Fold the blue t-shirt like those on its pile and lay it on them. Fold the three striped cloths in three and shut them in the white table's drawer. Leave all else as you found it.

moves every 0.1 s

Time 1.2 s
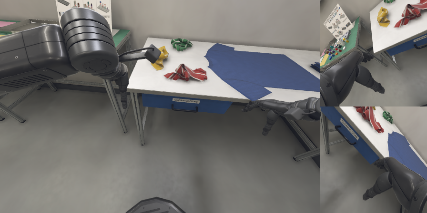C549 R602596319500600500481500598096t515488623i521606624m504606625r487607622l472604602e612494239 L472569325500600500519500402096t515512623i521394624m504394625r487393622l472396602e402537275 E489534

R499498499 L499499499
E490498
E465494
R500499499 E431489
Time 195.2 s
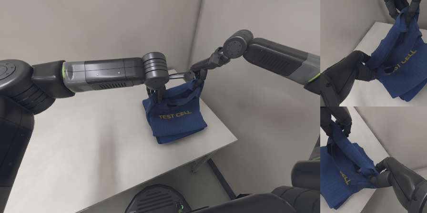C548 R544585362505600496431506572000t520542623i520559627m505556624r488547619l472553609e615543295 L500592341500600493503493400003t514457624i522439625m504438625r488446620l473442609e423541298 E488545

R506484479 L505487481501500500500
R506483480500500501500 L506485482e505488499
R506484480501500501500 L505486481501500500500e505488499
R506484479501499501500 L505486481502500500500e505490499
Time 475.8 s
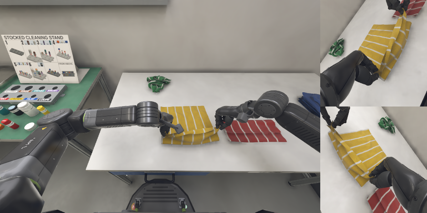C550 R570621321500598480449517584000t512538625i521550626m505545610r488550618l474553607e630578251 L506625316500599484449486415000t515470624i521455624m504454625r488453621l472451609e414587301 E500547

R499512518496502499500 L499509513497499500500
R499513514496502499500 L499510511498498500500
R499513512497501499500 L498510509498498500500
R499514511497501499500 L498510508498499500500
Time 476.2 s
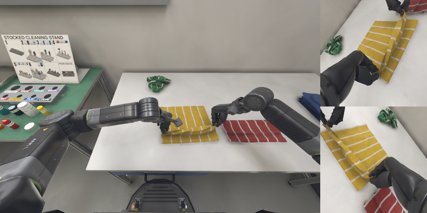C550 R569628328500596473451524584000t512538625i521550626m505545610r488550618l474553607e625585258 L506630321500598479451481415000t515470624i521455624m504454625r488453621l472451609e415588300 E500547

R499514511497501499500 L498509508498499500500
R498513510497501500500 L499509509498499500500e502499501
R499513510497501500500 L498509509498499501500
R499510508498501499500 L498507506498499501500
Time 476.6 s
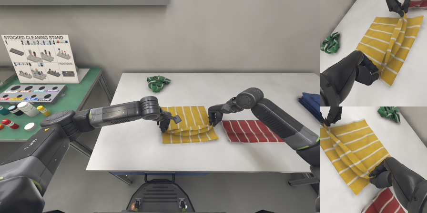C550 R569634333500595468452528583000t512538625i521550626m505545610r488550618l474553607e621589263 L505635325499597475453478415000t515470624i521455624m504454625r488453621l472451609e416588301 E500547

R499507506498501499500 L499505504
R499503502 L499502502
R499500500
hold
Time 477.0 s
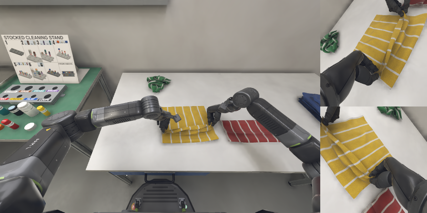C550 R569636335500594466453530583000t512538625i521550626m505545610r488550618l474553607e620591265 L505636327499597474453477415000t515470624i521455624m504454625r488453621l472451609e416589301 E500547

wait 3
R500498499
R500498498
hold
hold
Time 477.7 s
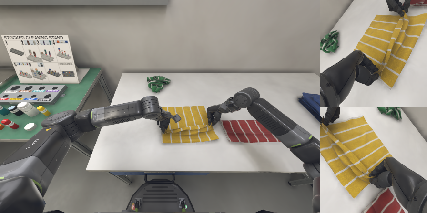C550 R569636334500594466453530583000t512538625i521550626m505545610r488550618l474553607e620591264 L505636327499597474453477415000t515470624i521455624m504454625r488453621l472451609e416589301 E500547

hold
R499496497 L499497497
R499492493501500500500 L499494494
R499488489502500500500 L499491492501500499500
R499486486502500500500 L499489490
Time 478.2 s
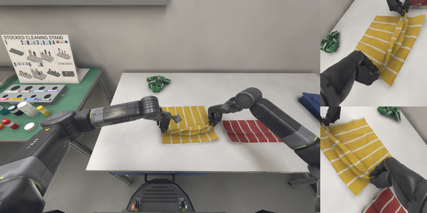C550 R569633332500594467453529583000t512538625i521550626m505545610r488550618l474553607e622589262 L505635325500597475453477415000t515470624i521455624m504454625r488453621l472451609e416588300 E500547

R499485486502500500500 L499488488501500500500
R500485486 L500488488501500500500
R500485486501500500500 L500488489502500500500
R500486485502500500500 L499489488
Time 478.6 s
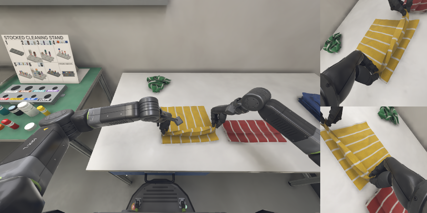C550 R569628326500595469453527584000t512538625i521550626m505545610r488550618l474553607e626585258 L505630320500597477453479414000t515470624i521455624m504454625r488453621l472451609e415588301 E500547

R499488484 L499491487
R499493482501500500500 L500494487501500500500
R499495481501500500500 L500496486
R500497481 L500498486
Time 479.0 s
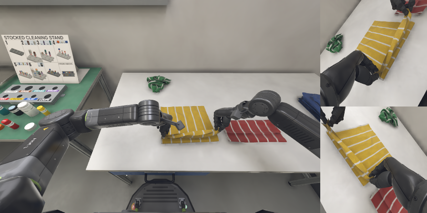C550 R569624319500596472453525585000t512538625i521550626m505545610r488550618l474553607e630580252 L506627315500598478454481414000t515470624i521455624m504454625r488453621l472451609e415588301 E500547

R499502489 L499502492
R499508497499500500500 L499506499
R498513505498500500500 L498510506498500500500
R499515509497500500500 L499511510497500500500
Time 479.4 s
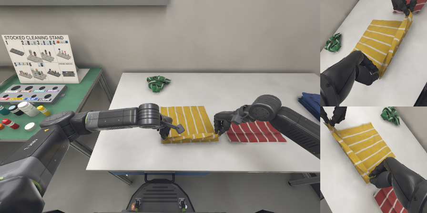C550 R569627317500596471453525585000t512538625i521550626m505545610r488550618l474553607e630580251 L506629314500598478453480414000t515470624i521455624m504454625r488453621l472451609e415589300 E500547

R499514512 L499511512
R499512514498500500500 L499510511498501500500
R498511515498500500500 L498509511498501500500
R498510515 L498508511498500500500e500499501
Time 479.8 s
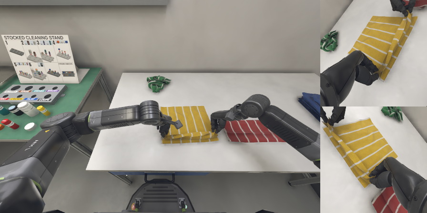C550 R569634323500594467453529584000t512538625i521550626m505545610r488550618l474553607e626586256 L505634319499596474453476415000t515470624i521455624m504454625r488453621l472451609e415590300 E500547

R499508512499500499500 L499507509e500498501
R500505508 L499505506
R500502504 L499502503
R499500501
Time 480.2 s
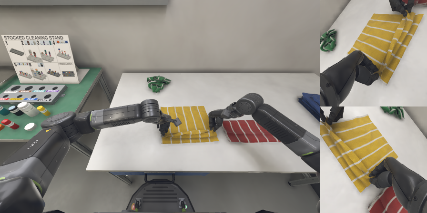C550 R569637327500594466453530583000t512538625i521550626m505545610r488550618l474553607e623589259 L505637322499596473453475415000t515470624i521455624m504454625r488453621l472451609e416590300 E500547

hold
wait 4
L499499498
hold
L499499499
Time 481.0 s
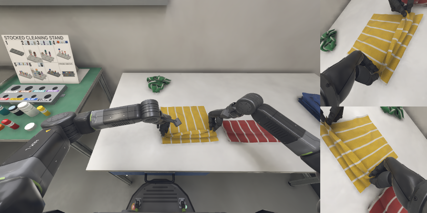C550 R569637327500594466453530583000t512538625i521550626m505545610r488550618l474553607e623589259 L505637322499596473453476415000t515470624i521455624m504454625r488453621l472451609e416590300 E500547

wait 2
R499499501 L499499501
R499499503 L499499502
R499499506 L499499504
R500500508 L498500505
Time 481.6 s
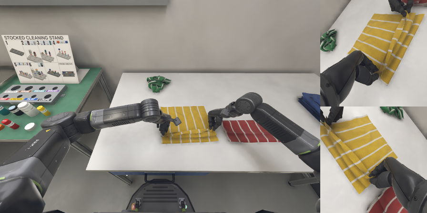C550 R569637329500594466453530583000t512538625i521550626m505545610r488550618l474553607e623590260 L505637323499596473453476415000t515470624i521455624m504454625r488453621l472451609e416590300 E500547

R500500509 L498500506
R499500508 L498500506
R499500507500500500500 L498500505
R500500504 L499500503
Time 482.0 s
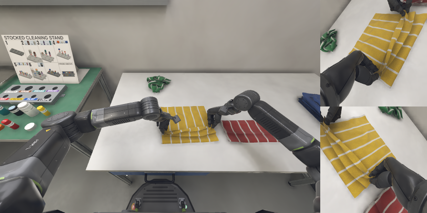C550 R569637332500594466453530583000t512538625i521550626m505545610r488550618l474553607e621591263 L505638326499596473453475415000t515470624i521455624m504454625r488453621l472451609e416589300 E500547

hold
hold
hold
hold
R499498500501500500500t503497500i500504500m500514516r500508503l498508502 L498499500i499502499m500501499r500499501
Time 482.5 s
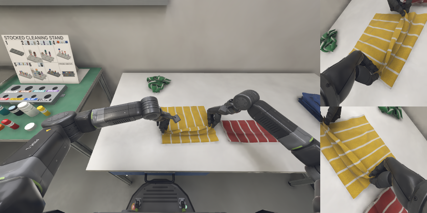C550 R569637333500594466453530583000t512538625i521550626m505545611r488550618l474553607e621591263 L505638326499596473453476415000t515470624i521455624m504454625r488453621l472451609e416589300 E500547

R499498501502500500500t504490499i500515498m500522517r499512503l498513502 L498499500502500499500t501498500i500493502m500492501r499491502l498493501
R499498501504500500500t504483499i499525497m501529513r499516502l497516502 L499498501503500499500t500508500i501478503m500475503r499481502l498481502
R499498501506500500500t501481499i499529496m502525503r500517501l499514501 L500498501504500500500t500514501i501468503m500475501r499473500l500474500
R499498501506500500500t499486500i500517500m500514499r501511501l500513500 L500498501505500500500i500477500m500478500r501482499
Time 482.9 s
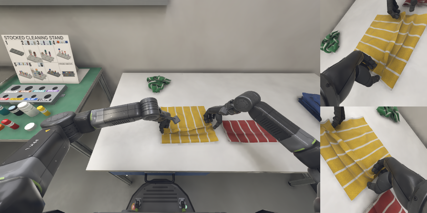C550 R569637334500596472453524585043t516519624i520578623m505578627r487570622l471573610e621591262 L505638327500597477453480414034t515479624i522430627m504430627r487429623l471428611e415589300 E500547

R499497501506500500500t499494501i501504502m499504498r500511500l501510500 L499498501505500500500i499487498m500489498l501491499
R500497501506500500500m499499499 L499498501505500500500r501495499l501494499
R499497501506500500500r500504500l501502500 L499498501505500500500
R499497501506500500500m500499500 L499498501505500500500
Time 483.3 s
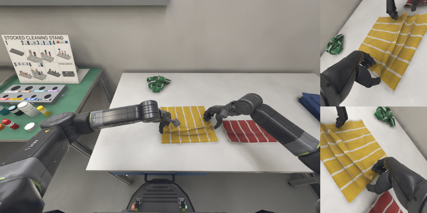C550 R569637335500598480453518587048t515516625i521578625m504579626r487578622l472580609e623590259 L505637328500599484453485413046t515484625i521423625m504423625r488423622l472421609e415590300 E500547

R499498501506500500500 L499497502505500500500
R499495500506500500500 L499495502505500500500
R499492500506500500500 L499493501505500500500
R499490499506500500500 L499490500505500500500
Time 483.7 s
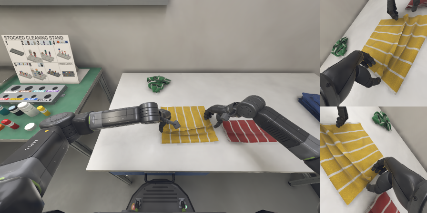C550 R569635336500599489453509588047t515516625i521578625m504578626r488578622l473580609e624589256 L505635330499600492453493412047t515484625i521422625m504423625r488422622l472420609e414590299 E500547

R499489499506500500500 L500489500504500500500
R499489499506500499500 L500489501504500500500
R499489499505500500500 L499489500504500500500
R499490499505500500500 L499491500504500500500
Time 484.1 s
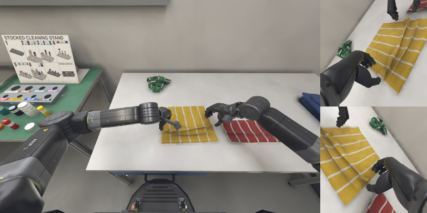C550 R569630336500600498453502588047t515516625i521578625m504578626r488578622l473580609e626587254 L505631330499600498453498412047t515484625i521422625m504423625r488422622l472420609e414588300 E500547

R500493500504500500500 L499493501503500499500
R499497499
R499498499
L499499499
hold
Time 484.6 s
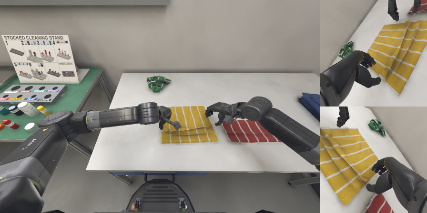C550 R569629336500600500453500588047t515516625i521578625m504578626r488578622l473580609e627586252 L505630331500600500453500412047t515484625i521422625m504423625r488422622l472420609e414588300 E500547

R501499500t500501500i500498500m500498500r500498500l500498500 L501499499501500500500
R507497504500501500500t500505499 L508498500503499499500
R516494509t500501500r500499500l500499500 L519498500505497498500e518503506
R527491514501502500500 L531497500507495497500e530506508
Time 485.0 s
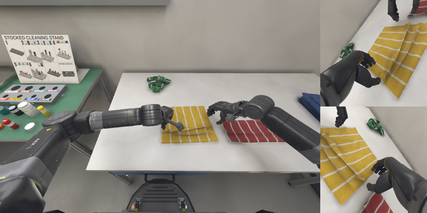C550 R573628338500600500454500589043t515519624i521576625m504576626r488577622l473579609e628585253 L509629331501600503455504411047t515484625i521422625m504423625r488422622l472420609e418589301 E500547

R534489518501503500500 L540496501510494496500e539510506
R537488520501504500500 L544496500511493495500e544512504
R537488521501504500500 L545497500511493495500e546510502
R532490519501503500500 L544500501508494496500
